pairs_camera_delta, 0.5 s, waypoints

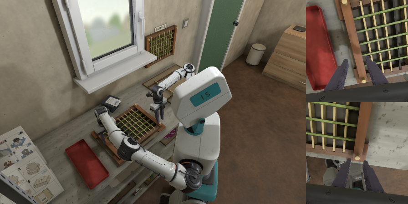R 52 129 1351, 10 80 60, 71 -48 52, 35. L -292 246 1191, -2 72 69, 76 -43 48, 50. Base. Camera 1147, 2 -72 -69

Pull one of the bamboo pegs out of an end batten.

R: position x=+0 y=+0 z=+0 rotation rx=+0.0 ry=+0.0 rz=-0.1 | L: position x=-9 y=+5 z=+19 rotation rx=+0.3 ry=-3.9 rz=-3.1 | base forward=+0 left=+0 turn_left=+0.0
